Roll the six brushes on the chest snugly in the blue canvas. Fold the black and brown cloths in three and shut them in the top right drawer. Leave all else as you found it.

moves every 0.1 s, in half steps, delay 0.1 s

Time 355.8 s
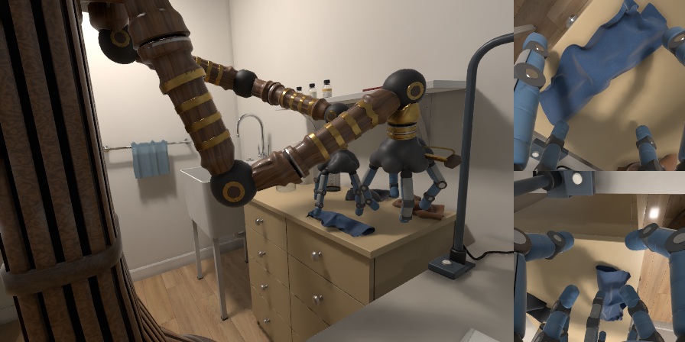C510 R587555408512597522405505530089t500446679i554500679m500554679r446500679e485531394 L564569457499600500450500587169t500606677i591500688m500418684r404500686e490459520

Lt500507497i494500501m500494499
Lt500507497i494500501m500494499
Lt500507497i494500501m500494499r503500501
Lt500507497i494500501m500494499r504500501
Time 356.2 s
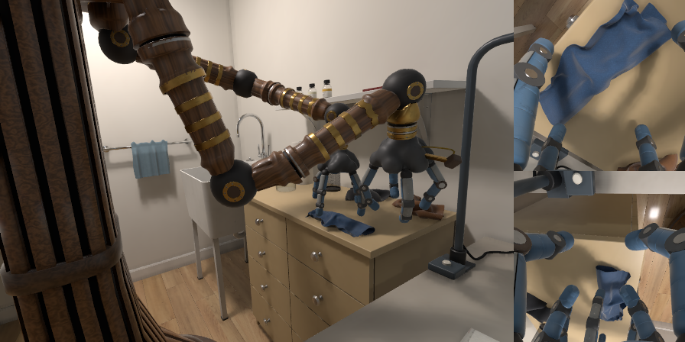C510 R587555408512597522405505530089t500446679i554500679m500554679r446500679e485531394 L564569457499600500450500587184t500615673i583500690m500411683r407500686e490459520

Lt500507497i494500501m500494499r503500501
Lt500507497i494500501m500494499r501500500
Lt500507496i494500501m500494499
Lt500507496i494500501m500494498
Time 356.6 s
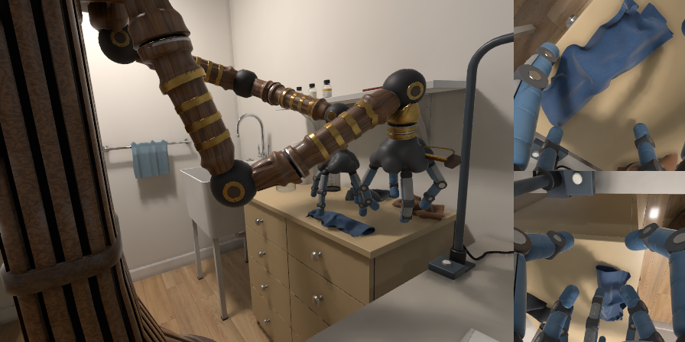C510 R587555408512597522405505530089t500446679i554500679m500554679r446500679e485531394 L564569457499600500450500587195t500623670i577500691m500405682r410500687e490459520

Li494500501m500494498r501500500
Li494500500m500494498
Lt500502499i494500500m500494498
Lt500502499i494500500m500494498r501500500
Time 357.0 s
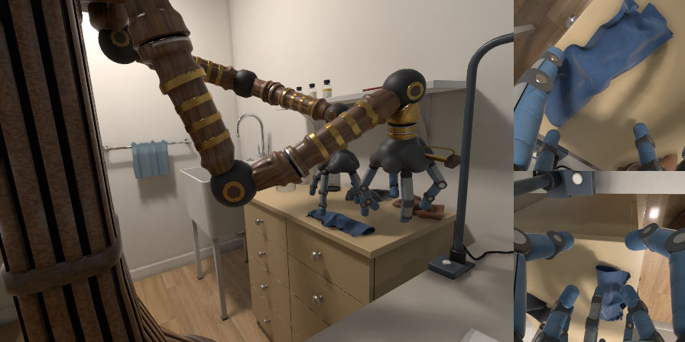C510 R587555408512597522405505530089t500446679i554500679m500554679r446500679e485531394 L564569457499600500450500587195t500629666i568500692m500397680r411500687e490459520

Lt500502499i494500500m500494498r501500500
Lt500502499i494500500m500495498r501500500
Lt500502499i494500500m500495498r502500500
Lt500502499i494500500m500495498
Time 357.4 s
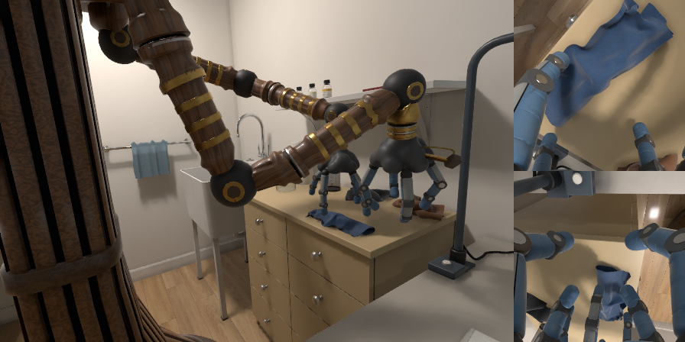C510 R587555408512597522405505530089t500446679i554500679m500554679r446500679e485531394 L564569457499600500450500587195t500631665i562500692m500391677r412500687e490459520

Lt500502499i494500500m500495498r502500500
Lt500502499i494500500m500495498r502500500
Lt500502499i494500500m500495498r502500500
Lt500502499i495500500m500495498r502500500
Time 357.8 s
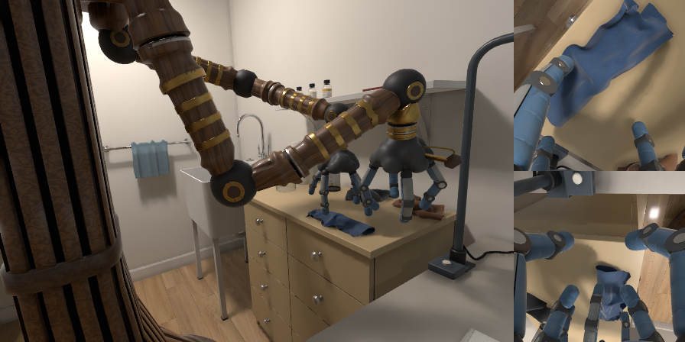C510 R587555408512597522405505530089t500446679i554500679m500554679r446500679e485531394 L564569457499600500450500587195t500634664i556500692m500385675r415500687e490459520

Lt500502499m500495498r502500500
Lt500502499m500495498r502500500
Lt500502499m500495498r502500500
Lt500502499m500495498r502500500
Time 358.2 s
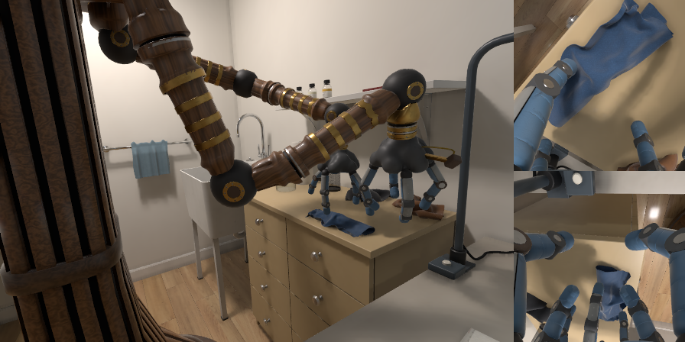C510 R587555408512597522405505530089t500446679i554500679m500554679r446500679e485531394 L564569457499600500450500587195t500637662i552500692m500378673r418500687e490459520

Li501500500m500495497r502500500
Lt500502499m500495497r502500500
Lt500502499m500495497r502500500
Lt500502499m500495497r502500500
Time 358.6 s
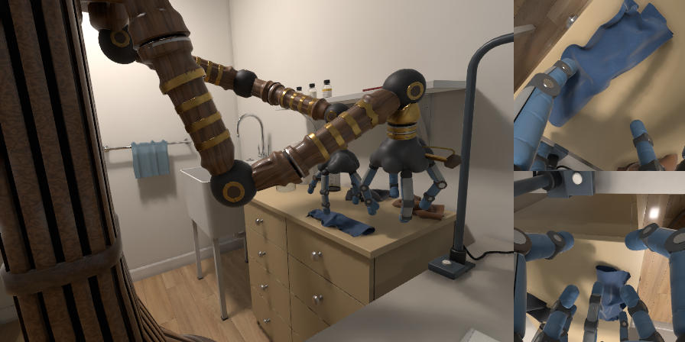C510 R587555408512597522405505530089t500446679i554500679m500554679r446500679e485531394 L564569457499600500450500587195t500639661i552500692m500373670r420500687e490459520

Lt500502499m500495497r502500500
Lt500502499m500495497
Lt500502499m500495497r502500500
Lt500502498m500496497
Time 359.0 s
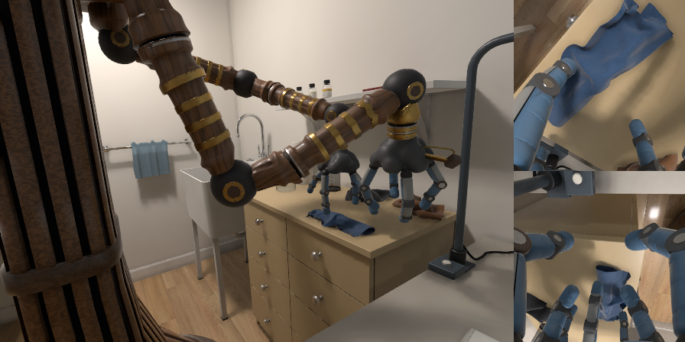C510 R587555408512597522405505530089t500446679i554500679m500554679r446500679e485531394 L564569457499600500450500587195t500641660i552500692m500366666r422500687e490459520

Lt500502498
Lt500503498m500497498r501500500
Lt500502498m500497498r501500500
Lt500502498m500497497
Lm500498498r501500500
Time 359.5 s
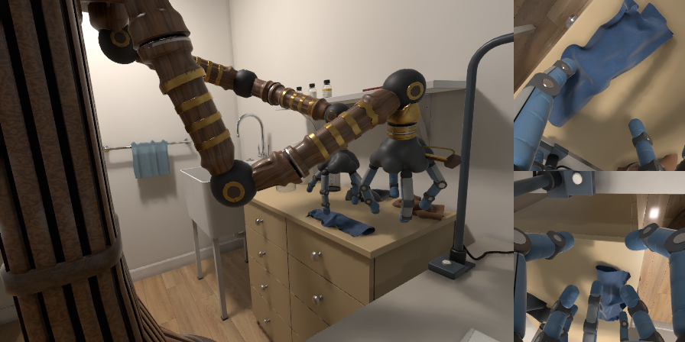C510 R587555408512597522405505530089t500446679i554500679m500554679r446500679e485531394 L564569457499600500450500587195t500645657i552500692m500363663r423500687e490459520

Lt500499500m500498498r501500500
Lm500498498
Lt500498501r501500500
Lt500498501
Lr501500500
hold
hold
Lr501500500
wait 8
Li502500500r498500499
Li499500500r506500500
hold
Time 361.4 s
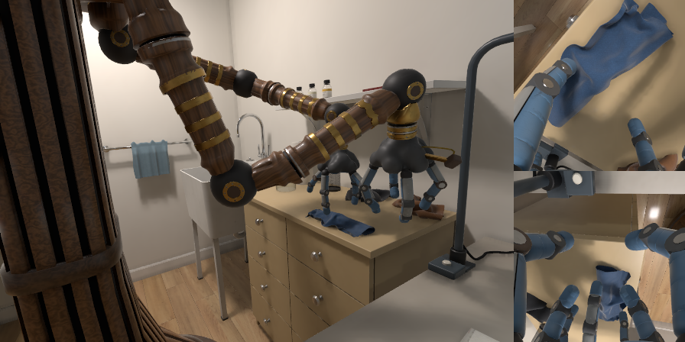C510 R587555408512597522405505530089t500446679i554500679m500554679r446500679e485531394 L564569457499600500450500587195t500642658i553500692m500362661r425500687e490459520

hold
Lr506500500
hold
hold
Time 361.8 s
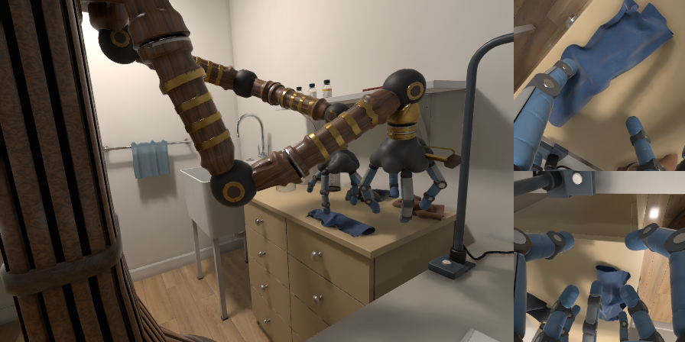C510 R587555408512597522405505530089t500446679i554500679m500554679r446500679e485531394 L564569457499600500450500587195t500642658i552500692m500362661r431500687e490459520

Li501500500r503500500
hold
hold
Lt500474518i560500489m500529518r423500473
Li589500470
